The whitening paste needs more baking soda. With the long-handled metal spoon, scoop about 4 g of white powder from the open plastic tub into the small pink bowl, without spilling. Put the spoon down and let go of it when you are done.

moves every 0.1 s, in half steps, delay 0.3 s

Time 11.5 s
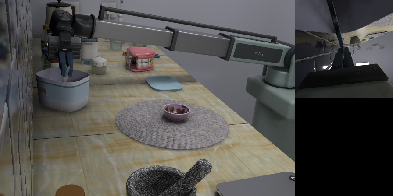C521 R449582501525549417595504531008e457557558

R509514476534500513500
R507512479534500513500
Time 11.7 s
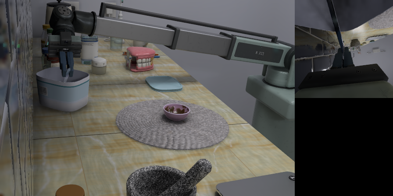C521 R449582499524557421595504532008e458553553

R507504481530500512500
R507490479526500510500
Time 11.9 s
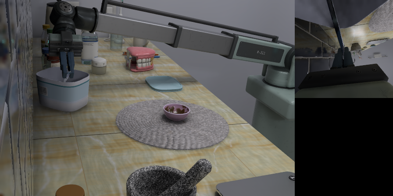C521 R450583496521566428595505532008e461549547

R507478479519500507500
R506474483512500503500
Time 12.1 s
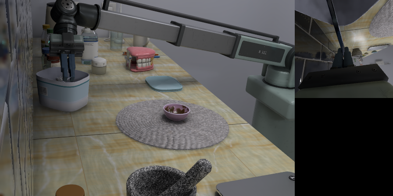C521 R451584494518575437594505533008e463545540

R505476489
R503486495502500501500
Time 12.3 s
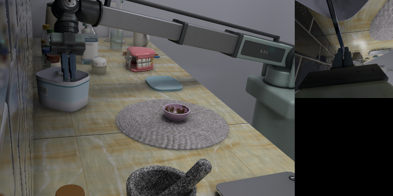C521 R452583491515581444594505533008e464541535

R501496498
hold
